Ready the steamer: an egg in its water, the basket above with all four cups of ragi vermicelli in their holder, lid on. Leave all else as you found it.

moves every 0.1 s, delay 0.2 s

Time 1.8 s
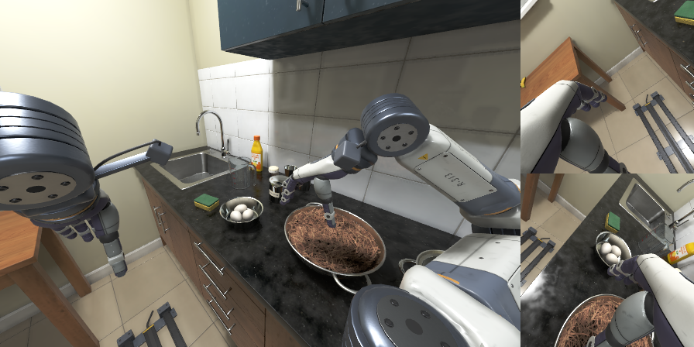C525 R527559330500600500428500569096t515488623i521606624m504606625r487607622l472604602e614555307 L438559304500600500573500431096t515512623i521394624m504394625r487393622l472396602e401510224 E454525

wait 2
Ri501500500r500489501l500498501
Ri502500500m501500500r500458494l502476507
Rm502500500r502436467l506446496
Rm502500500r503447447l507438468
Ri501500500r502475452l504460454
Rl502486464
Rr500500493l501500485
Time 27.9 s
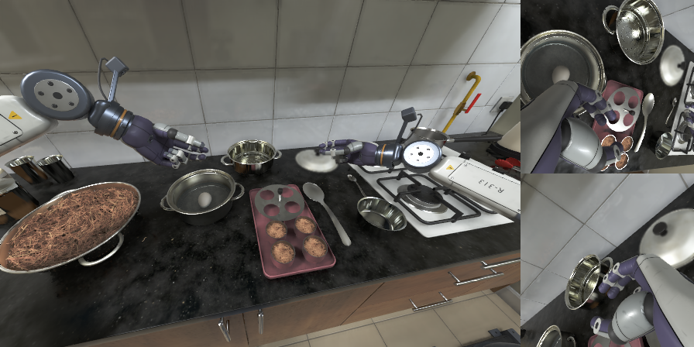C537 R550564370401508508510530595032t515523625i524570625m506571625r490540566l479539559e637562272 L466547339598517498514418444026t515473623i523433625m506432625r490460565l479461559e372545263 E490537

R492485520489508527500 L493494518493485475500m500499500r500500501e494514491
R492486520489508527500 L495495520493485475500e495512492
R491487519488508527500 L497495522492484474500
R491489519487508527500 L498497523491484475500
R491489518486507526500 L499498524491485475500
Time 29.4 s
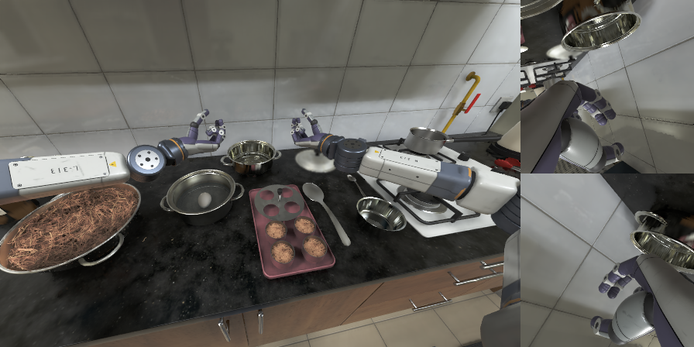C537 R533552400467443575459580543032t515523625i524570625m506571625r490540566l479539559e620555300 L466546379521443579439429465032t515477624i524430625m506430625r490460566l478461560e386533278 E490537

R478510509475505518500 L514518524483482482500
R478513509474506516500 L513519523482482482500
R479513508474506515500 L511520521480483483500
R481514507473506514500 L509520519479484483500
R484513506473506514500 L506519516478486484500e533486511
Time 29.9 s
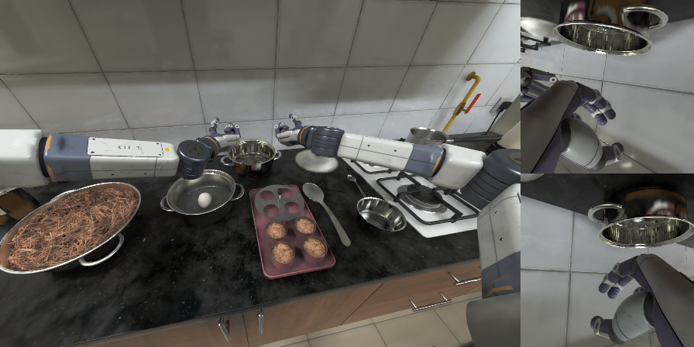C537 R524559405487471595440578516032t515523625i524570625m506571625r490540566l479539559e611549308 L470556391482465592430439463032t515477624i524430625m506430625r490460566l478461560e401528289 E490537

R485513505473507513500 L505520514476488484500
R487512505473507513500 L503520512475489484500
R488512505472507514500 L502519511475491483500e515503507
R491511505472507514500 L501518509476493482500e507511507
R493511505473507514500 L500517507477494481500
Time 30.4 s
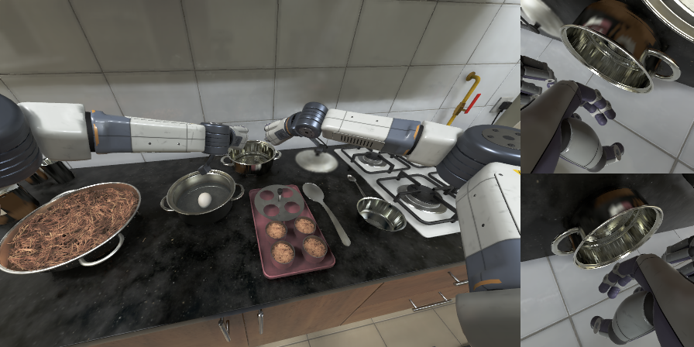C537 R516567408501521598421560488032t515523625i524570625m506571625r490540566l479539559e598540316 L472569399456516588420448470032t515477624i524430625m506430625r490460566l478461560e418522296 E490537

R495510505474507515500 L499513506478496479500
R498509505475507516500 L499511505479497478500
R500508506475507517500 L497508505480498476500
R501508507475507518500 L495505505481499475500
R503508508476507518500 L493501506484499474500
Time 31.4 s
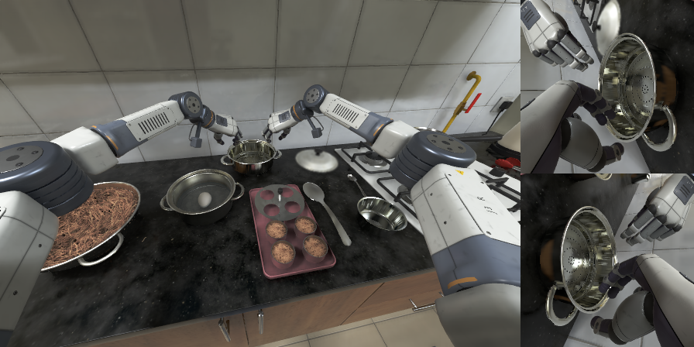C537 R515577412489582556402500481032t515523625i524570625m506571625r490540566l479539559e585547323 L470577403489582556402500481032t515477624i524430625m506430625r490460566l478461560e416543301 E490537

hold
R498505501t500501499i500499500m500499500 L499505501t500496499m500501500
R497513501500500499500 L498513502t500492499i500502500m500503500r500500498l501500498
R497521501t500501500 L497521502t500497500i500500501m500501500r500500499l501500500
R498526501 L498526501t500495499i500502500m500502499r500500499l500500499
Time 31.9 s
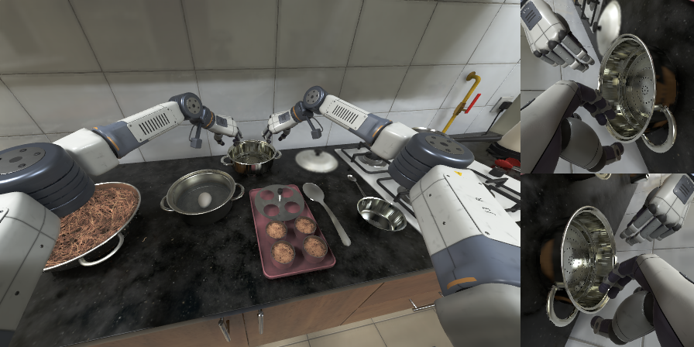C537 R515580412489582556402500481031t515524624i524570625m506570625r490540566l479539559e584549324 L469580404489582556402500481029t515474624i524430625m506431625r490460566l479461559e416544301 E490537

R499525501 L499526501t500504500i500501500m500499500r500500501l500500501
R500522500 L500521500i500501500e499507501
R501515500 L501515500t500505501
R501511500 L500511499
R500506500 L500508500
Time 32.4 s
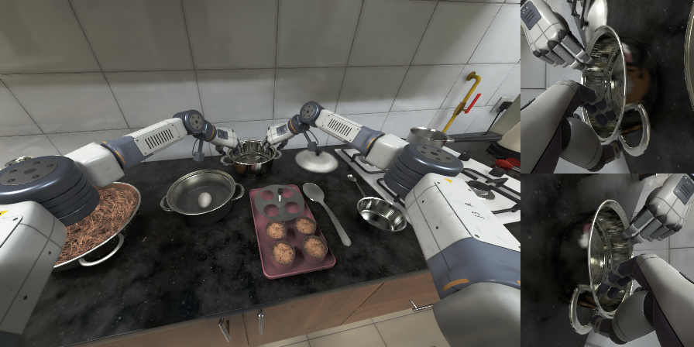C537 R515591412490582556402501481030t515525625i524569625m506570625r490540566l479539559e585555324 L469591404489582556402500481029t515475624i524431625m506431625r490460566l479461560e415549301 E490537

hold
hold
hold
R500500500t500506500i500496501m500496501 Lt500494500i500506500m500504500
hold
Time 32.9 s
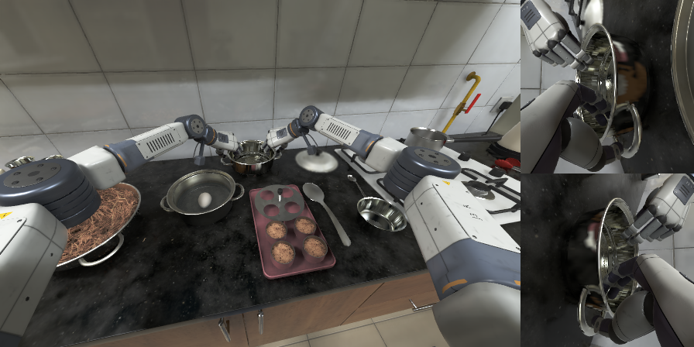C537 R515593413490582556402501481030t515525625i524569625m506570625r490540566l479539559e585556324 L469593404489582556402500481030t515476624i524431626m506431625r490460566l479461560e415551301 E490537

Ri500495500m500496500 Li500506500m500505500
Rt500505500i500493500m500494500 Lt500495500i500506500m500505500
Rt500505500i500493500m500494500 Lt500496500i500506500m500505500
Rt500505500i500494500m500495500 Lt500496500i500506500m500505500
Rt500505500i500493500m500494500 Lt500496500i500506500m500505500
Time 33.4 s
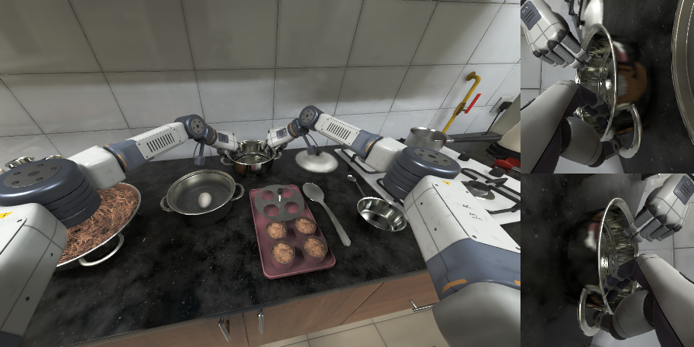C537 R515593413490582556402501481015t515532625i524561626m506562626r490540566l479539559e584556324 L469593404489582556402500481014t515468624i524440626m506438625r490460566l479461560e415551301 E490537

Rt500505500i500493500m500494500 Lt500496500i500506500m500505500
Rt500505500i500493500m500494500 Lt500495500i500502499m500505500
Ri499498499m500494500 Lt500495500m500505500
Rt500506498i499493498m500497499 Lt500499500i499504499m500501500
Rt501517493i497489495m499493495r500500498l500500498 Lt501490496i498510497m499505497r500500499l500500499
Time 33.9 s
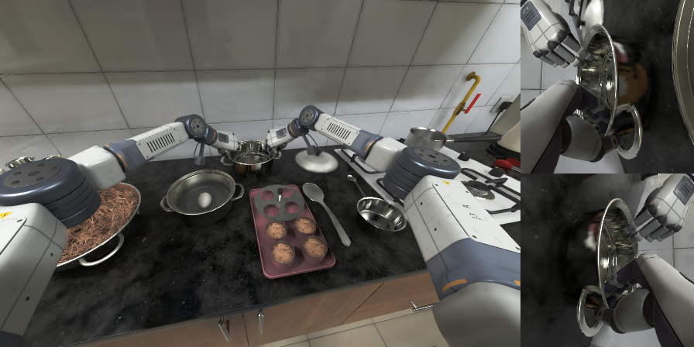C537 R514593413490582556402500481004t515537625i525556627m506556626r490540566l479539559e584556324 L469593404489582556402500481005t515464625i524444626m507444626r490460566l479461560e415551302 E490537

Rt503527488i496484494m499489493r500500497 Lt502479491i497515495m499510494r500500497l500500497
Rt503528486i495482492m499487492l500500497 Lt503472487i496517493m499513492l501500497
R501498500t502526488r500500497 L499498499t502475488r500500497
R501488500t502524489r500500497l501500497 L499488499t501477489r500500497l501499498
R501475500500501499500 L500475499l501500498
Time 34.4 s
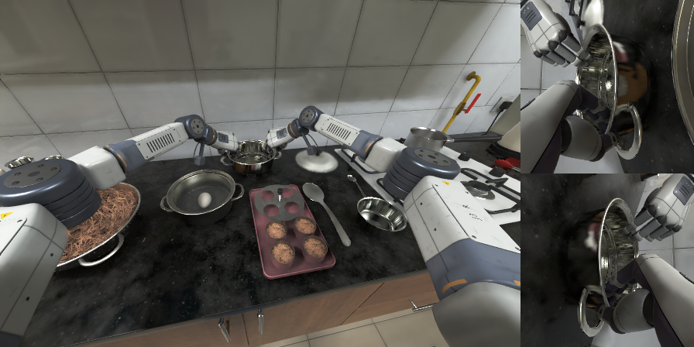C537 R514593412489582556402500481000t516541623i523555626m508554625r490540563l479539557e584556324 L469593404490582556402501482000t517460623i525446626m507445624r490460563l479461557e415551301 E490537

R500462499r500500497l500501498e497477500 L499463499t500478490m498512494r500500497l500500498
R499456497t501524489l500500498 L498456497r500500497l500500498
R494457489 L493457489
R488463479r500501498l500501498 L486464479r500499497l500499498e478475486
R481475469 L480475469e466479480
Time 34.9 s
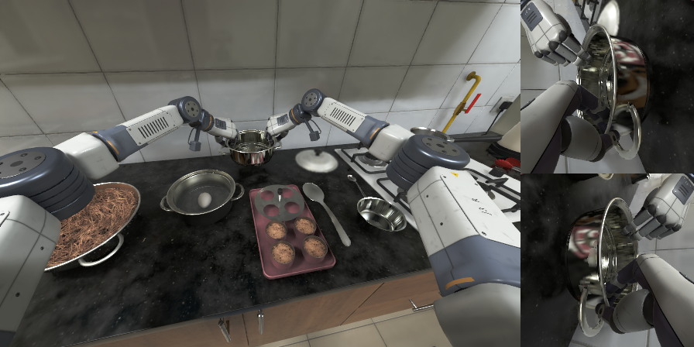C537 R513576411489582556402499481000t516541623i522555626m508554624r491540559l479539553e584547323 L468576402490582557402501482000t517460623i524446626m507446624r490460559l479460554e414543300 E490537

R477485463 L476485463e459484474
R475494460r499501499l500501499 L474494460r500499499l500499499e458491472
R475499460 L474500460e460492469
R475502460 L474501460
R475501460t500523489m497487493r500501499e506486494 L474501459499500501500t499478490r499499499l500499499
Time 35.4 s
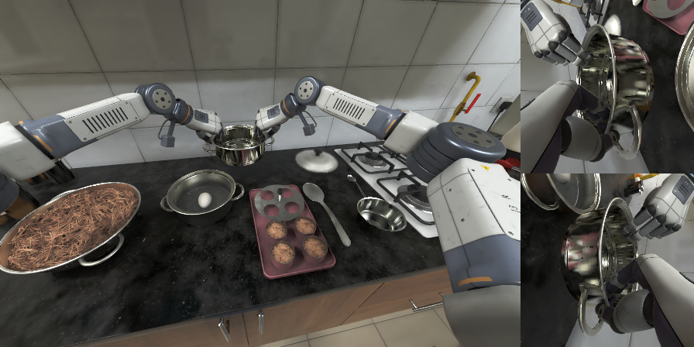C537 R502569393489582556402500481000t516541623i522555626m508554624r490541557l478541552e591541320 L457569385490582557402501482000t517460623i524446626m507446624r490459557l478459552e394536287 E490537

R475500459 L474501459
R475500459 L474502459
R475501459 L474501460
R475502460 L474501460
R476501460e492483499 L474501460e476503461
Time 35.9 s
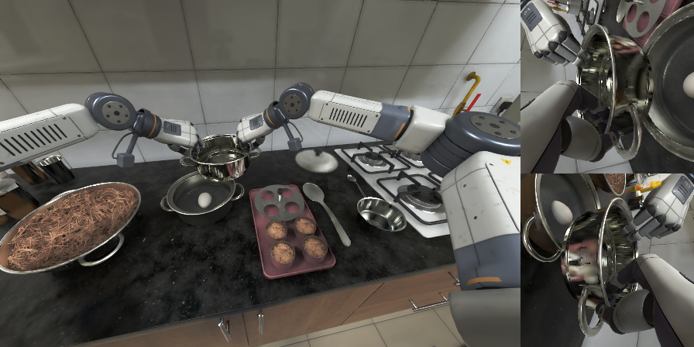C537 R490569373489582556402500481000t516541623i522554626m508554624r490542556l478541551e592535318 L445569364491582557402501482000t517460623i524446626m507446624r490458556l478458551e377537269 E490537

R477501462e490482499 L475501462e479503462
R481500468 L479501468
R486501476 L484501476
R493501487 L491501487
R498501496
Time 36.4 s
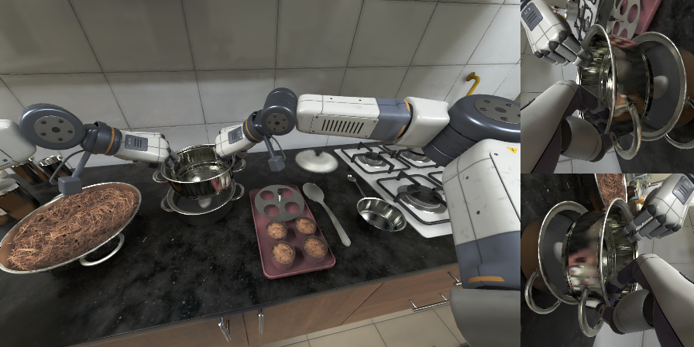C537 R479569355489582556402500481000t516541623i522555626m508554624r490542556l478541551e588529318 L434570347491582557402502482000t517460623i524446626m507446624r490458556l478458551e368540252 E490537

Rt499523490r500501499
hold
hold
R501505499501501499500 L500505499
R502510498 L500509498501499502500t498478490r500499500
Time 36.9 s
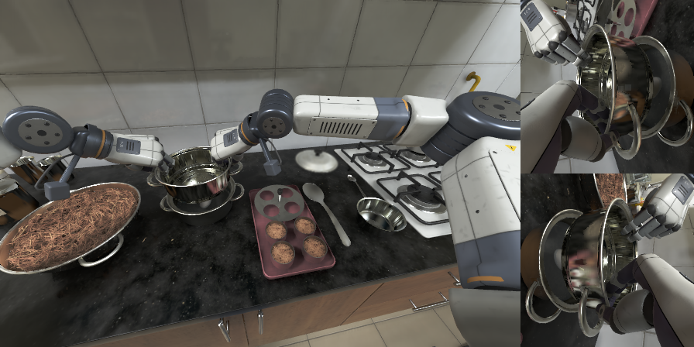C537 R478570354489582556402499481000t516541623i522554626m508554624r490543556l478541551e587529318 L433570346491582557402501482000t517460623i524446626m507446624r490458556l478458551e367541250 E490537

R502514499501500499500 L500513499
R501514500 L500513500
R501514500 L499514500
R501513500 L499513500
R501512500 L499512500
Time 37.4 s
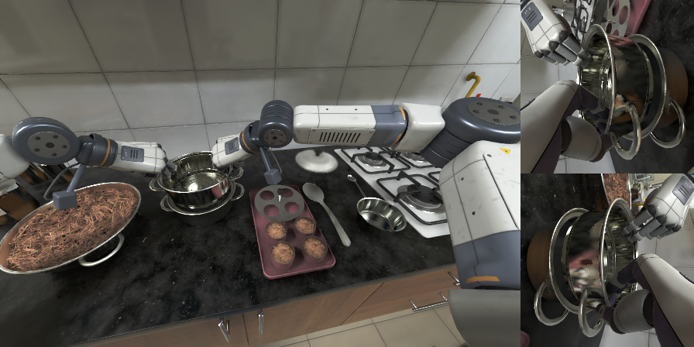C537 R479575354488581557402499481000t515541623i522554626m508554624r490543556l478541551e588531318 L433575345490581557402501482000t516460623i524447626m507446624r490457556l478458551e367542250 E490537

R501511500 L499510500
L500507500
hold
hold
hold
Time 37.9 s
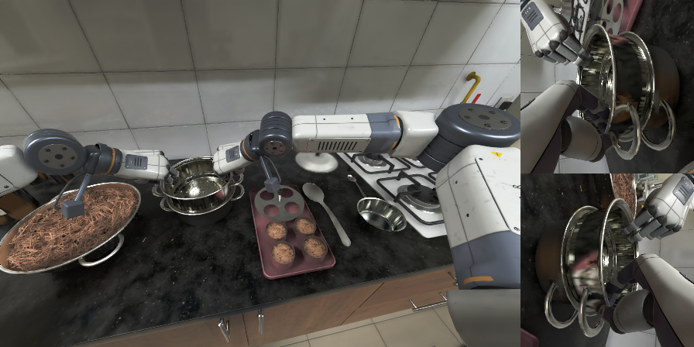C537 R479579354488581557402499481000t515541623i522554626m508554624r490543556l478541551e588533319 L433579345490581557402501482000t516460623i524447626m507446624r490457556l478458551e366544249 E490537

Lt498479491m499511494
hold
hold
hold
hold
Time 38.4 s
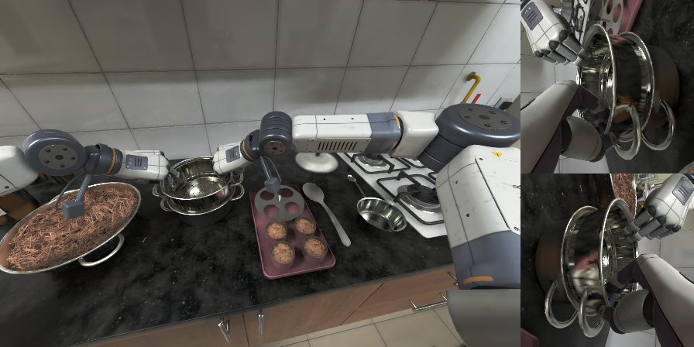C537 R479579354488581557402499481000t515541623i522554626m508554624r490543556l478541551e588533319 L433579345490581558402501482000t516460623i524447626m508446624r490457556l478458551e366544250 E490537

Rt498523490m497486493
Rt499516493i499488495m497490495 L499500500t498485494i497511495m498508496
Rt500505499i500496499m499497499 Lt499495499i499503499m499502499
Rt500499500i500501500m501501500 L499499500t500501500i500499500m500499500
R501499501t500497500i499503500m502503500 Lt500503500i500497500m501497500
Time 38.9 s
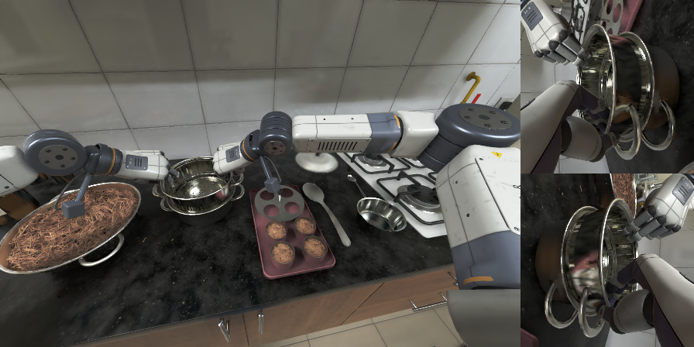C537 R479579354488581557402499481000t515541623i522555626m507554625r490543556l478541551e588533319 L433579345490581558402501482000t516460623i524447626m507446624r490457556l478458551e366544250 E490537

R501499501t500495500i499506500m501505500r500500501 L500498500t500505500i500494500m501495500
R500498500t499480500i500518499m501518499r500499502l500499504 Lt499520500i501479499m501482500r500501502l500500503
Rt500475500i500524497m499521499r500498506l500499503 Lt499533500i499467498m499471500r500502506l500502504
R500499500t500481500i501518499m499518500r500499504l500498506 L500499500t499527500i499474499r500501505l501503506
R500499500t500492500i501508500m499508501r500497504 Lt499515500m498485500r500503505l501501503
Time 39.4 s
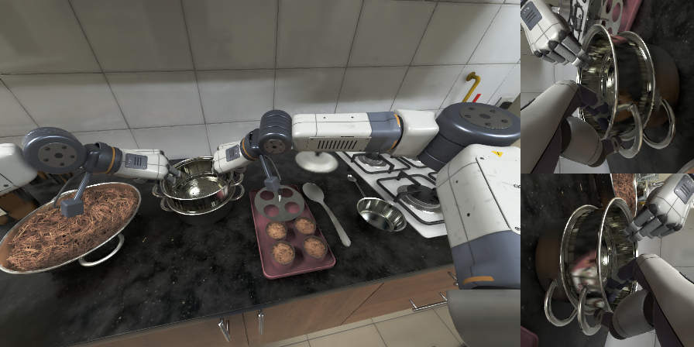C537 R479579354489581557402500481023t515529624i522566626m509566625r490542557l478541553e588533319 L433579345489581557402500481024t516472624i525433626m508433625r490458557l478458552e366544250 E490537

Ri501500501m499502501r500498504l501499504 L500498500r500502503l500500502
R500495500e500494498 L500496500r500501503l500500502
R500482500i501499500l501500502 L500487500e501492499
R503470502500502500500m499500500r500501501l500500501 L502477499
R512468510498507500500r500501501 L509468497499499500500r500500502l501500501
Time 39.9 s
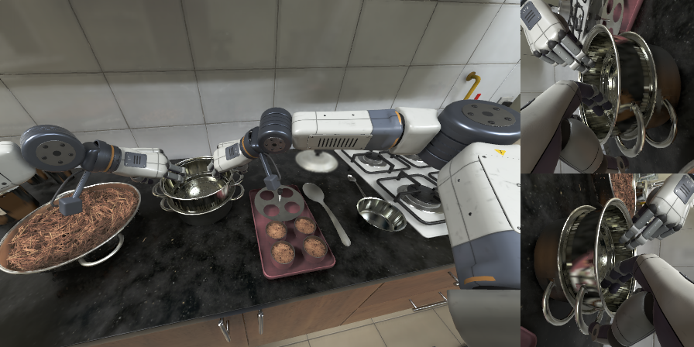C537 R479576354489581557402500481048t515516624i523578626m507579625r490539564l479539559e588530318 L433576345489581557402500481066t515493624i524412625m506413625r490461564l478460558e367543250 E490537

R523475519495512500500r500501501 L519467493497498500500r500500502
R530488526494516500500r500501501 L531477490495497499500r500499501
R533500529493518500500e510497494 L539489487493495499500l500501501
R534506530493518500500e509499495 L542496485492494498500
R534506529493518500500e510501495 L542498484492494498500
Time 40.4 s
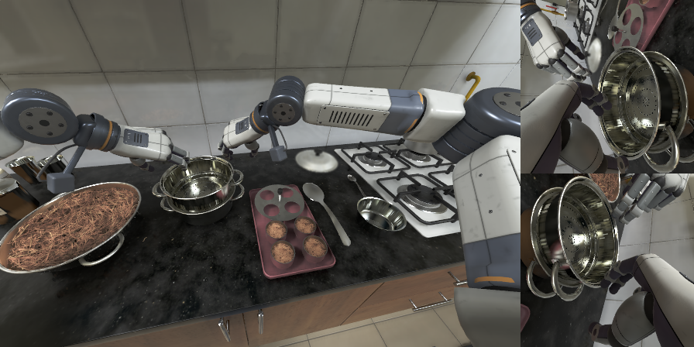C537 R490566363501586552400500503048t515516624i524578626m506579625r490540565l479539559e592527315 L444564341487585551403500477066t515493624i524412625m506413625r490460566l479460559e370534255 E490537

R534507529494518501500e509504497 L543499484493495498500e518478519
R534507529494518501500e508504497 L543500484493495498500e520478520
R535507530493518502500e507504498 L543500485493495498500e522479520
R535507530493518502500e506504498 L543500485493495497500e524480520
R534507529494518502500e505503498 L542500485493495497500
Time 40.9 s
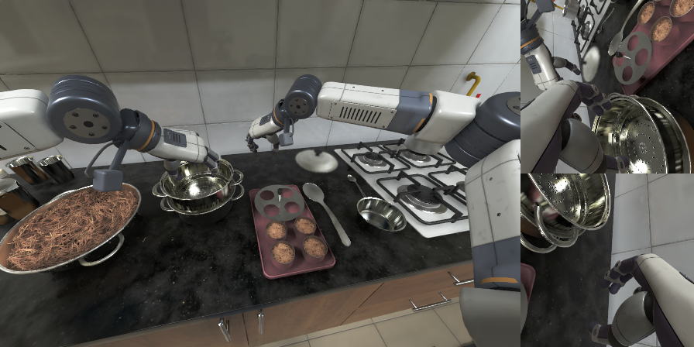C537 R506570377513591540405500531048t515516624i524578626m506579625r490541566l479539559e595528314 L464564334486591540405499468066t515493624i524412625m506413625r490460566l478461560e378526263 E490537

R534507529495518503500 L542499484493494497500
R534506529495518504500 L542499484493494497500
R535506530495518504500 L543500484493495497500
R535507529495518504500 L542501485493495497500
R535507529495518504500 L542503485493495497500e533484516
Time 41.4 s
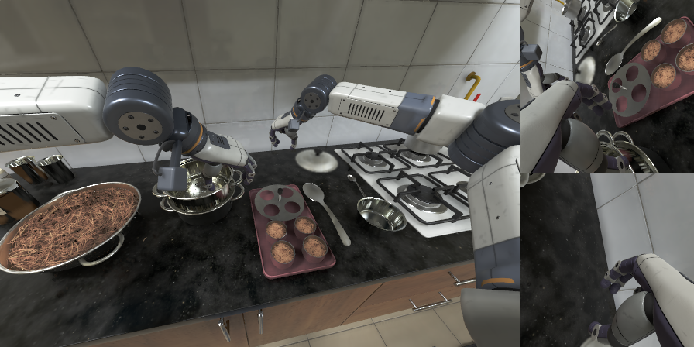C537 R526573393518596523421500562048t515516624i524578626m506579625r490541566l479539559e598531314 L488564325487596526409499459066t515493624i524412625m506413625r490460566l478461560e394514275 E490537

R535506529495518505500 L542505485493494496500e534485514
R535506529496518505500e495503504 L541508485493494496500e534488514
R536507529496517505500e494504504 L539513486494495496500e533492514
R535507529497517505500 L538517486494495497500
R535507529497518505500 L537520486494495497500
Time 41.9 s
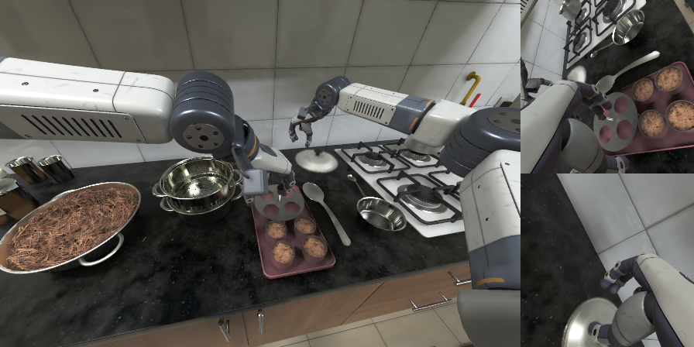C537 R544577407514599508444501583048t515516624i524578626m506579625r490541566l479539559e596534316 L509567317491599513413499450066t515493624i524412625m506413625r490460566l478461560e411508283 E490537

R535507529498518506500 L537521486494495496500
R536507529498518506500 L536521487495496496500
R535507528498517506500 L534520487495496496500e533501510
R532506526499516505500 L529517489496496497500
R527505521499514505500 L523513492497497497500
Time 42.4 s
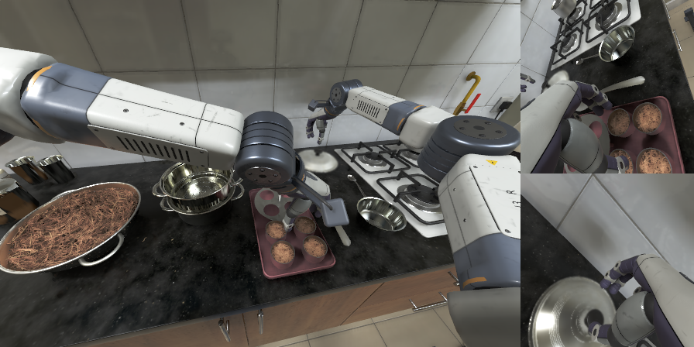C537 R562581422505600500473501596048t515516624i524578626m506579625r490541566l479539559e589539320 L528578309497600502418498443066t515493624i524412625m506413625r490460566l478461560e429508290 E490537

R516502512500508503500 L512507496
hold
R500499501 L500500499
L500499499500500500500
hold
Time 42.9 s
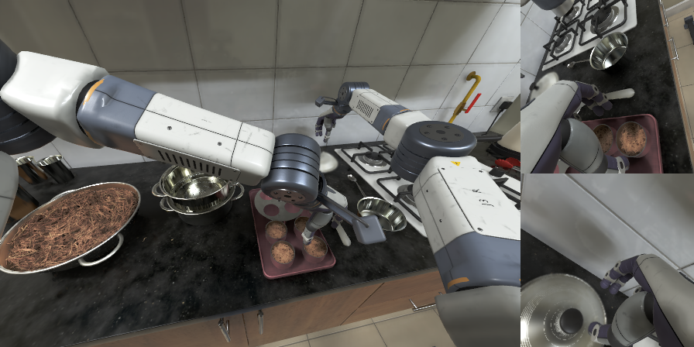C537 R569582427500600499485501599048t515516624i524578626m506579625r490541566l479539559e582542323 L535581307499600500419499441066t515493624i524412625m506413625r490460566l478461560e435508292 E490537

hold
L500506500
L501515500500499499500
L501524500
L500529500e508508506
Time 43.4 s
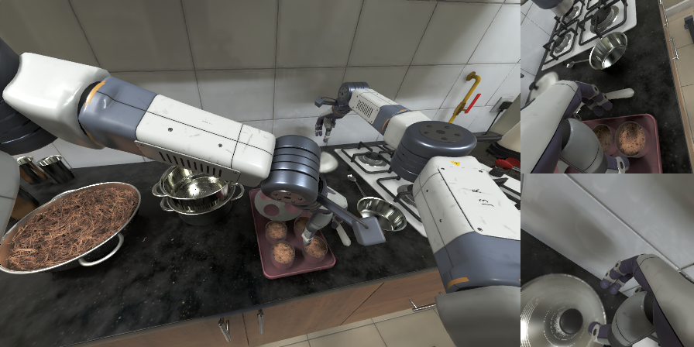C537 R569582428500600499485501599048t515516624i524578626m506579625r490541566l479539559e582542324 L535584307500600499420499441066t515493624i524412625m506413625r490460566l478461560e436509293 E490537

L500527500
L500522500
L500516500
L500511500
L500507500
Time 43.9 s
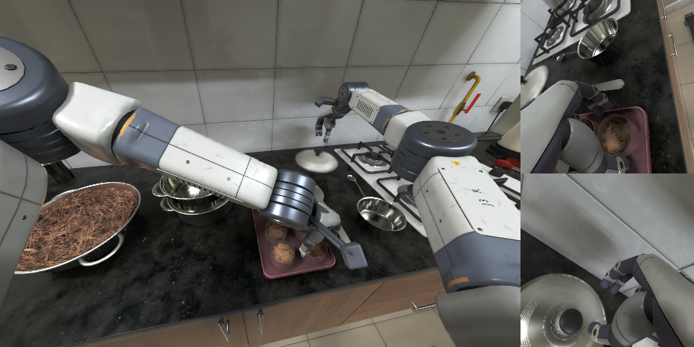C537 R569582428500600499485501599048t515516624i524578626m506579625r490541566l479539559e582542323 L535596307500600499420500440066t515493624i524412625m506413625r490460566l478461560e439514296 E490537

L500503500
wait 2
Lt500492500i500508500m500507500
Lt500487500i500513500m500512500
Lm500512500
Lt500497500i500499500m500499500
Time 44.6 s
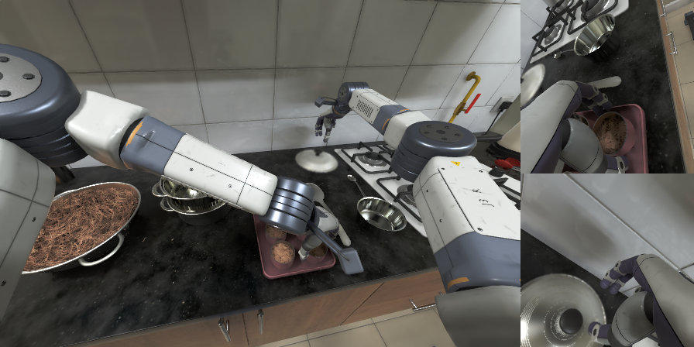C537 R569582428500600499485501599048t515516624i524578626m506579625r490541566l479539559e582542323 L535598307500600499420500440064t515492624i524414625m506414625r490460566l478461560e439515297 E490537

Lt501491499i499500500m500500499r500500498l501500498
Lt501484498i499503500m500503499r500500497
L500496500t501486498i499506499m500506498l501499497
L500479500t500484498i499512499m500511498r500500497
L498463503501501500500r500500497l501500498
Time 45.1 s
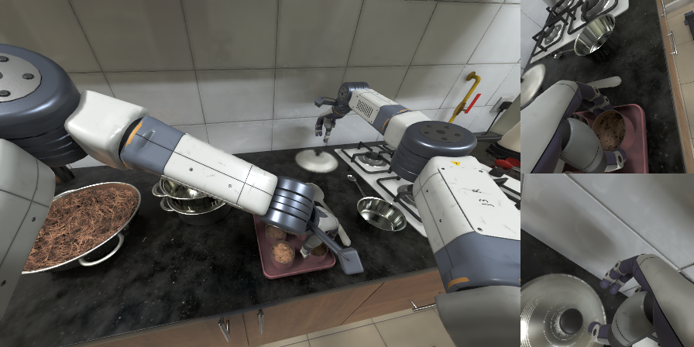C537 R569582428500600499485501599048t515516624i524578626m506579625r490541566l479539559e582542323 L535598307500600499420500440050t516484624i523419625m506419625r490460564l479461558e439515296 E490537

L490458513500505500500l500500498
L481465524500510500500t501483497i500509499r500500497l500500498
L472479538500514500500
L467493545500517500500t501482497r500499497l500499498e461535509
L465500548500519500500e465542510
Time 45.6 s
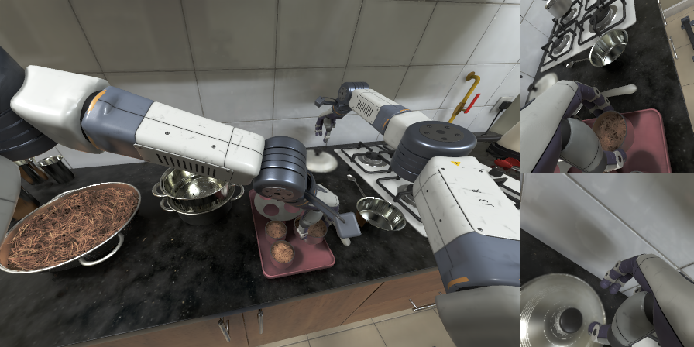C537 R569582428500600499485501599048t515516624i524578626m506579625r490541566l479539559e582542324 L531582312500600500416500446049t515485625i523421625m506421625r490460560l479460555e430512294 E490537

L465500547500519500500e473543509
L469500541501517500500r500499498l500499498e482537507
L476500531501513500500e491526505
L487500517501508500500e497513503
L496500506r499499499
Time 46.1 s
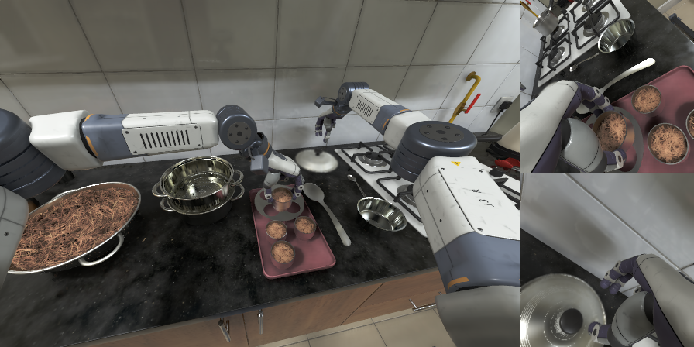C537 R569582428500600499485501599048t515516624i524578626m506579625r490541566l479539559e582542323 L513580336500600500403500475049t515485624i524421625m507421625r490459557l478459552e414533298 E490537

hold
hold
L500502500
L499509500
L499518500500500501500
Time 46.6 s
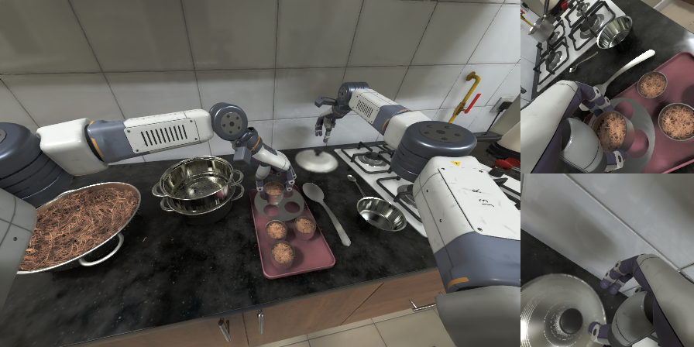C537 R569582428500600499485501599048t515516624i524578626m506579625r490541566l479539559e582542323 L511581339500600500402500480049t515485624i524421625m507421625r490458556l478458551e414535298 E490537

L499525500
L500527501
L500524501
L500519500e500505501
L500513499
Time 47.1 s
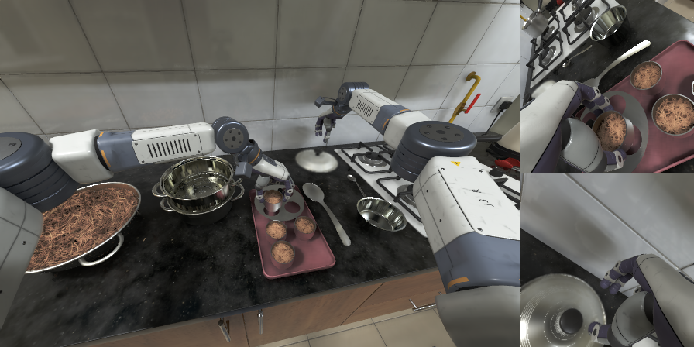C537 R569582428500600499485501599048t515516624i524578626m506579625r490541566l479539559e582542323 L510590339499600500402499480049t515485624i524421625m507421625r490458556l478458551e414539299 E490537

L501509500
L501505500
hold
hold
L500500500t501486498i499506499m500506499
